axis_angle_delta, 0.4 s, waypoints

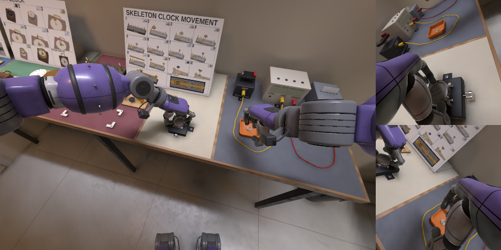R 395 -190 911, 0 0 -100, 98 18 0, 25, tips 17 20 107, 16 75 108, 7 44 74, -10 40 66. L 489 35 827, 0 1 -100, -20 98 1, 24, tips 17 -20 107, 16 -74 107, 6 -45 63, -10 -43 56. Base. Camera 155 0 1308, 56 0 -83, 0 -100 0

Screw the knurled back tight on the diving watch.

right position: 0.0 0.0 0.0; thumb: 0.0 0.0 0.0; index: 0.0 0.0 0.0; middle: 0.0 0.0 0.0; ring: 0.0 0.0 0.0
left position: -0.1 -0.1 0.0; rotation: 0.00 0.00 -1.00 33.0; gripper: 0.9; thumb: 0.1 -1.9 -0.7; index: 0.3 1.8 -0.8; middle: 0.0 0.0 0.0; ring: 0.0 0.0 0.0
base: 0.0 0.0 0.0
